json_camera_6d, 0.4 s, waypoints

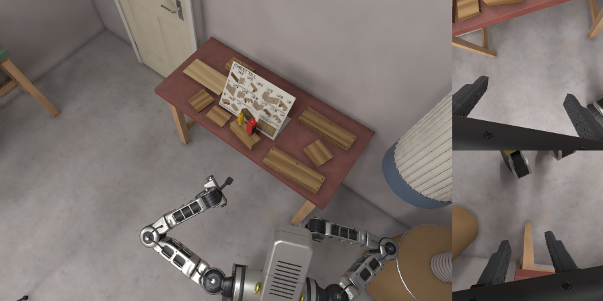R 362 393 1367, 2 43 90, -95 -28 15, 50. L -37 173 1341, 8 -4 100, 49 87 -1, 110. Base. Camera 1580, -2 -43 -90
{"right": {"position": [0.362, 0.393, 1.367], "rotation": [-0.313, 0.859, -0.404, -0.950, -0.275, 0.150], "gripper": 0.050}, "left": {"position": [-0.037, 0.173, 1.341], "rotation": [0.865, -0.493, -0.092, 0.495, 0.869, -0.006], "gripper": 0.110}, "base": [0.000, 0.000, 0.000]}

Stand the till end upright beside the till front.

{"right": {"position": [0.362, 0.393, 1.367], "rotation": [-0.313, 0.858, -0.407, -0.950, -0.275, 0.150], "gripper": 0.050}, "left": {"position": [-0.036, 0.173, 1.342], "rotation": [0.865, -0.493, -0.090, 0.494, 0.869, -0.007], "gripper": 0.110}, "base": [0.103, -0.008, -0.165]}
